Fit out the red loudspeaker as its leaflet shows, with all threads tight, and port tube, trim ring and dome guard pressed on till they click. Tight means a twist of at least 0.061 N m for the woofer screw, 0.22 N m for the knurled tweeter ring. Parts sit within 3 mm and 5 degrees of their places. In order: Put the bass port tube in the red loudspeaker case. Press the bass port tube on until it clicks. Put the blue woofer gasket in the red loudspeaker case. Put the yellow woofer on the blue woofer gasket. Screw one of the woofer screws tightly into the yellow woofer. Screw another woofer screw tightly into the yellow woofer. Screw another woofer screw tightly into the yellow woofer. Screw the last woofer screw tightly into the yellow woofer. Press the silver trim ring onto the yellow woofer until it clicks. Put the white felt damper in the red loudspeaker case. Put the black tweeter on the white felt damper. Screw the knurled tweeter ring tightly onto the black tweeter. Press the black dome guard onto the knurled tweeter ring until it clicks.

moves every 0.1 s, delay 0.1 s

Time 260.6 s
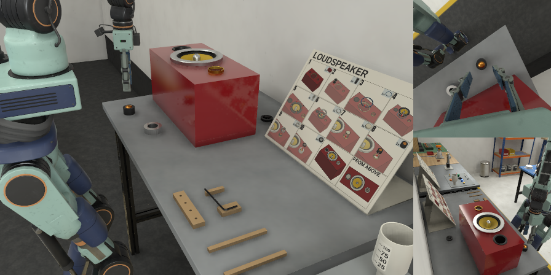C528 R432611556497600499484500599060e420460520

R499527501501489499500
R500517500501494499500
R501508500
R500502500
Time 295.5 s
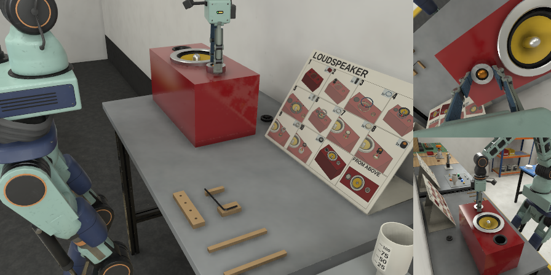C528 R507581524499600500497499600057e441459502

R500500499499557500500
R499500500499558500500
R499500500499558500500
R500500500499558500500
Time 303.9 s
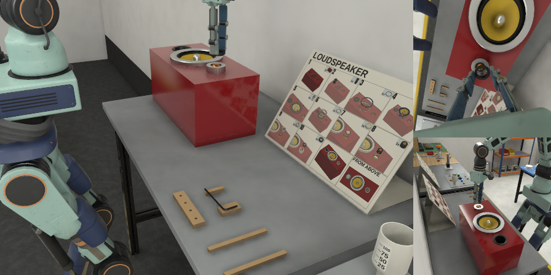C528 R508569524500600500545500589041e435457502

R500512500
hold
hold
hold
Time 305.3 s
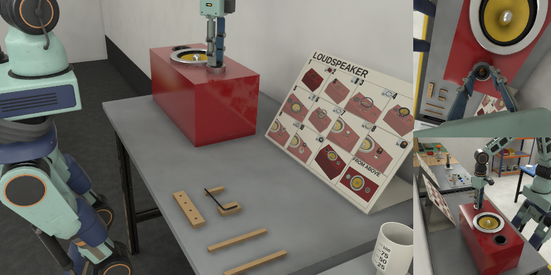C528 R507577524499600500545500589041e437458504

hold
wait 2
R500501499
R500499499
hold
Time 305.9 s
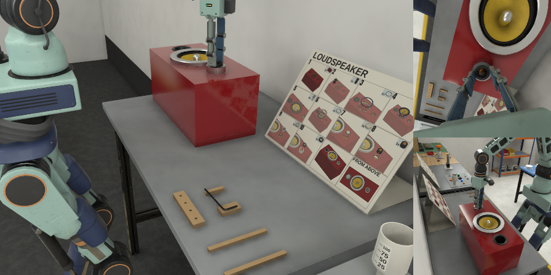C528 R507577524499600500545500589041e437459504

hold
R500498500500500500515
R500498500500500500513
hold
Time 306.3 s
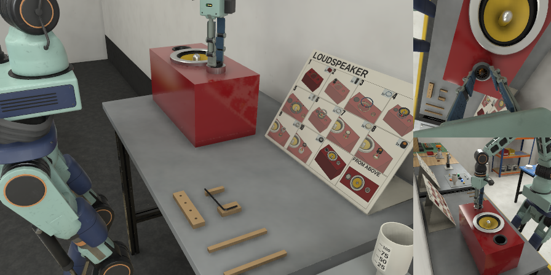C528 R507577524499600500545500589043e437459504

hold
hold
hold
R500496500
R500488500
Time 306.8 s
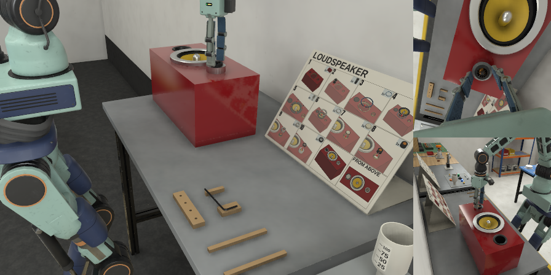C528 R507576524499600500545500589054e437458504

R499479500
R499472500
R500468499
R500465500
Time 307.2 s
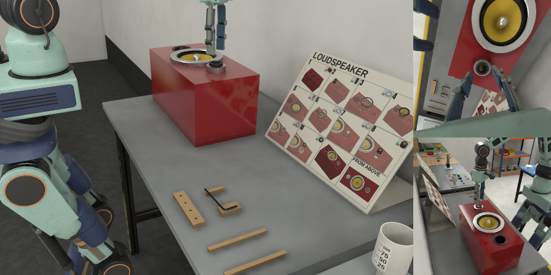C528 R507566524499600500545500589054e433456501

R500466500
R500470500
R500476500
R500483500
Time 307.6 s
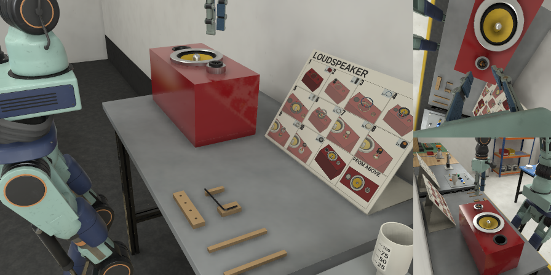C528 R507552524500600501545500589054e429453498

R500491500
hold
hold
hold
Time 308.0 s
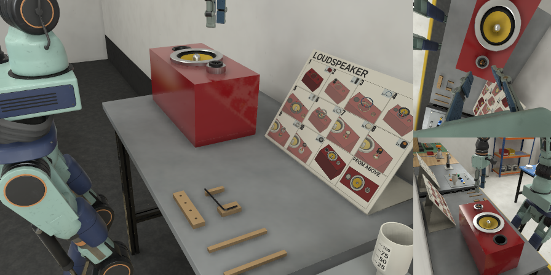C528 R507549524499600500545500589054e428452497

hold
hold
hold
hold
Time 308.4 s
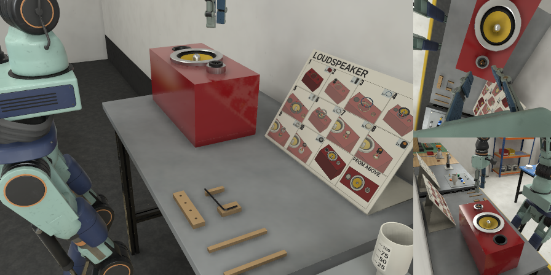C528 R507549524499600500545500589054e428453497

hold
hold
hold
hold
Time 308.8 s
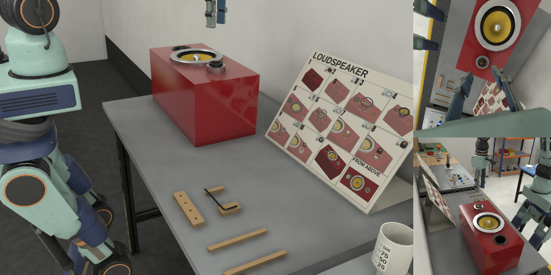C528 R507549524499600500545500589054e428453497

done
